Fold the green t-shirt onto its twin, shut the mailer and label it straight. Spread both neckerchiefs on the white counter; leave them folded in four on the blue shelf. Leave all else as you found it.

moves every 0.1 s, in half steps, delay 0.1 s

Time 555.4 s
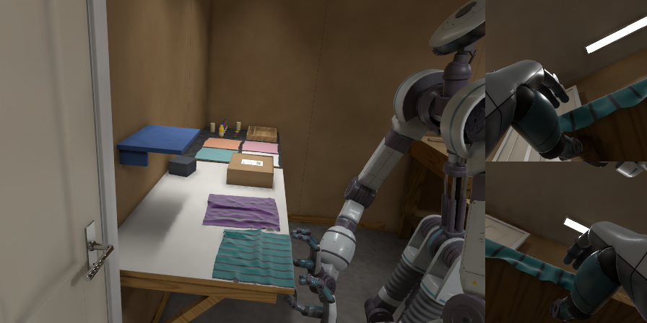C518 R559673530408461494539408503070t521513653i530603655m506604654e644644602 L554672466410461519462592508070t521487653i530397655m506397654e646637404

R500488500 L500488500
R500490500 L500490500
hold
hold
hold
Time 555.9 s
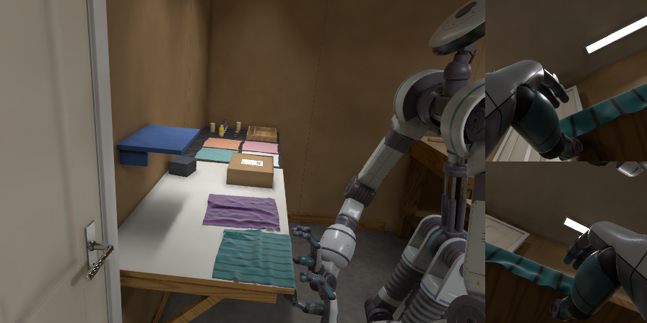C518 R559670530408461494538408503070t521513653i530603655m506604654e644643604 L554669466410461519462592508070t521487653i530397655m506397654e647636402

R500496498 L500496500
R502492498 L500492500
R502486496 L500490502
R504484496502500500500 L504488502498502502500
R508484497 L508486501
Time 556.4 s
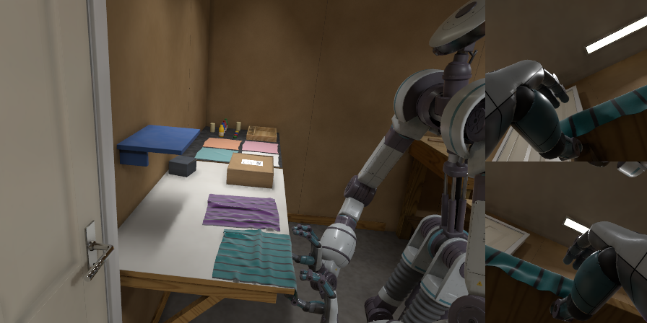C518 R559668529408461494538408503070t521513653i530603655m506604654e644643605 L555668467410461519462592508070t521487653i530397655m506397654e647635401

R510488499 L510486499
R514490499 L514490499
R516488499 L516490497
R520490499 L518490497
R520490499 L518490499
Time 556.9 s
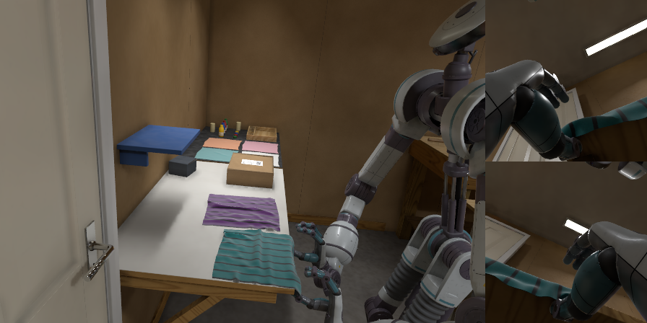C518 R562665529408462494538408502070t521513653i530603655m506604654e646642609 L558665466410461520462592508070t521487653i530397655m506397654e649634398

R518490499 L516490499
R514488499 L512490499
R510490499 L508490499
R508494499 L506494500
L504496500
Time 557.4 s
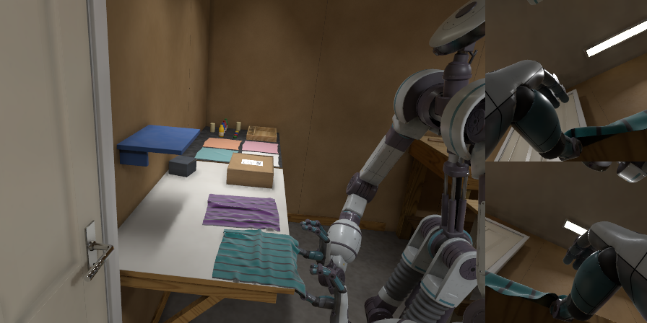C518 R566662528408462494538408502070t521512653i530603655m506604654e648641612 L561662466410461520462592508070t521487653i530397655m506397654e651632395

hold
L500500500
hold
Rt500503500i500499500m500498500 Lt500498500i500502500m500501500
Rt500506500i500495500m500495500 L502502500t500495500i500505500m500505500
R500502500 Lt500495500i500505500
R498504500t500505500i500495500m500495500 L502504500t500495500i500505500m500505500
